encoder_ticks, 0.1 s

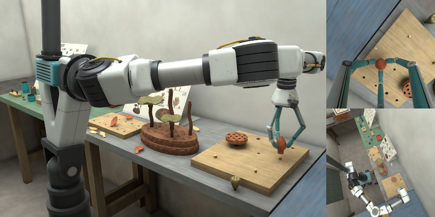R joints 118 63 -120 74 -78 81 84, 602 -454 91, 0 0 -100, -25 97 0, 30, tips 0 -22 198, 19 11 199, -17 10 199. Torso joints 248. Base. Camera -327 -885 543, 63 71 -31, 74 -67 -4
3394,2759,681,2889,1158,2975,2998,30,0,-22,198,19,11,199,-17,10,199,248,0,0,2048

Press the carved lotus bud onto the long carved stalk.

3395,2759,681,2888,1158,2976,2998,15,0,-8,194,0,-1,192,0,-1,192,248,0,0,2048
